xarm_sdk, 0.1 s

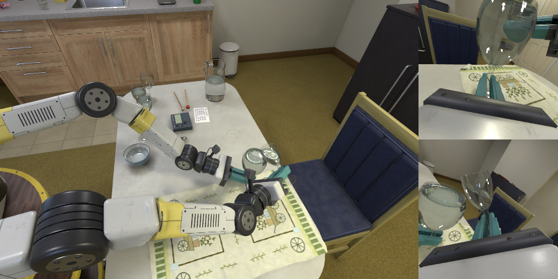R 996 45 174, 82 54 -19, 50 -51 70, 8. L 928 109 53, 87 -41 -26, -43 -90 0, 9. Camera 651 -324 752, 17 69 -71, 97 -23 1
right.set_servo_cartesian([995.9, 45.3, 173.5, 105.1, -43.3, 113.1])
right.set_gripper_position(66)
left.set_servo_cartesian([928.0, 108.9, 53.4, -179.3, -75.0, -25.9])
left.set_gripper_position(69)

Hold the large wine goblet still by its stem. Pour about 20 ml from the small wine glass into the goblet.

right.set_servo_cartesian([994.7, 44.4, 173.3, 105.1, -43.4, 113.1])
right.set_gripper_position(43)
left.set_servo_cartesian([927.9, 109.0, 53.6, -178.8, -75.0, -26.4])
left.set_gripper_position(51)
